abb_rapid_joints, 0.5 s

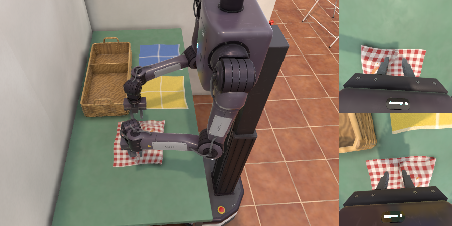R joints 3 5 -16 83 -51 -82 -23, 411 -106 78, 0 0 -100, -100 0 0, 36. L joints 3 6 -14 84 -54 -81 -23, 410 124 77, 0 0 -100, 100 0 0, 36. Torso joints 939. Base. Camera 284 781 1149, -3 -64 -76, -100 5 0
T_ROB_R: MoveAbsJ [3.4,5.5,-16.5,83.2,-50.6,-82.0,-23.3], vmax, fine, tool0;
T_ROB_R: g_MoveTo 36.4;
T_ROB_L: MoveAbsJ [2.9,6.5,-13.9,83.5,-54.0,-81.1,-22.9], vmax, fine, tool0;
T_ROB_L: g_MoveTo 36.4;
Set_torso [939.5];
Set_base [0.0,0.0,0.0];

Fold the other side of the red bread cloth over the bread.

T_ROB_R: MoveAbsJ [21.8,3.9,-20.1,59.3,-43.4,-74.4,-28.5], vmax, fine, tool0;
T_ROB_R: g_MoveTo 41.4;
T_ROB_L: MoveAbsJ [19.4,6.4,-18.1,62.5,-48.3,-74.0,-29.3], vmax, fine, tool0;
T_ROB_L: g_MoveTo 45.8;
Set_base [-0.1,-0.2,0.0];
